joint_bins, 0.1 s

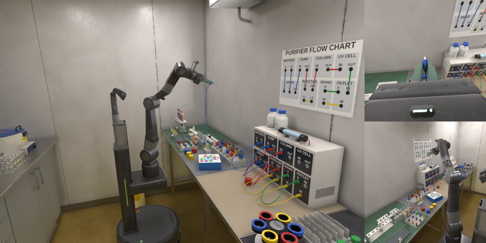R joints 44 15 22 38 85 -24, 485 -287 593, 91 -2 -41, -3 -100 0, 13. Torso joints 306. Base. Camera -124 -1673 683, 27 94 -23, 96 -28 -4

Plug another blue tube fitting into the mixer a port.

128 128 128 128 128 128 0 128 128 128 128
